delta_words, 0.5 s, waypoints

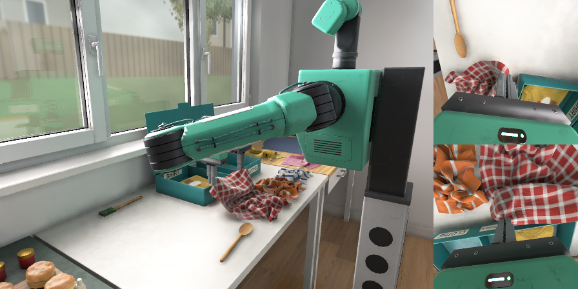R 107 411 1246, 1 100 0, -57 0 -82, 2. L -19 397 1039, 0 100 0, -82 0 57, 2. Base. Camera 543, 0 24 97, 100 0 0

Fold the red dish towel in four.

R up 83 away 1 tipaway 0 close 2 L left 4 up 79 away 3 tipaway 0 open 2 B500500500
